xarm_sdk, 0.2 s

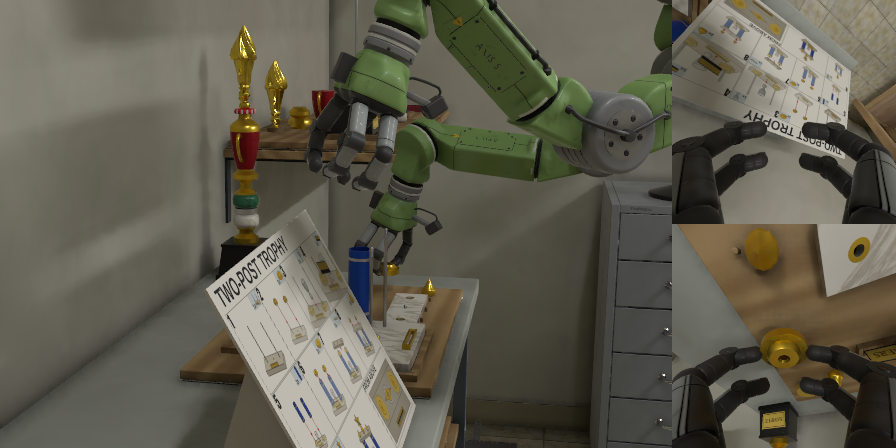R 570 -267 819, 33 -11 -94, 32 95 0, 42, tips 18 -29 131, 18 29 131, -18 24 129, -18 -23 129. L 506 466 1092, 35 20 -91, -50 87 0, 33, tips 19 25 131, 18 -25 131, -18 -24 130, -18 24 130. Base. Camera 282 1584 1270, 19 -96 -19, -98 -19 0
right.set_servo_cartesian([570.5, -266.8, 819.1, 179.9, 20.1, 161.2])
right.set_gripper_position(282)
right.move_thumb(18.4, -28.5, 131.2)
right.move_index(18.4, 29.4, 131.3)
right.move_middle(-18.4, 23.9, 129.2)
right.move_ring(-18.4, -23.4, 129.4)
left.set_servo_cartesian([505.7, 466.2, 1092.4, -179.7, 24.0, -150.0])
left.set_gripper_position(225)
left.move_thumb(18.7, 24.7, 130.5)
left.move_index(18.4, -24.7, 130.7)
left.move_middle(-18.4, -24.5, 130.3)
left.move_ring(-18.4, 24.3, 130.4)
base.move(0.0, 0.0, 0.0)

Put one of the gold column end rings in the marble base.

right.set_servo_cartesian([568.8, -237.5, 847.7, 179.9, 20.0, 161.7])
right.set_gripper_position(179)
right.move_thumb(18.4, -24.6, 129.8)
right.move_index(18.4, 21.9, 128.8)
right.move_middle(-18.4, 22.7, 129.2)
right.move_ring(-18.4, -22.3, 129.4)
left.set_servo_cartesian([505.8, 466.4, 1092.2, -179.7, 24.0, -150.0])
left.set_gripper_position(223)
left.move_index(18.4, -24.1, 130.5)
left.move_middle(-18.4, -24.7, 130.4)
left.move_ring(-18.4, 25.0, 130.1)
base.move(-0.2, -0.1, 0.0)
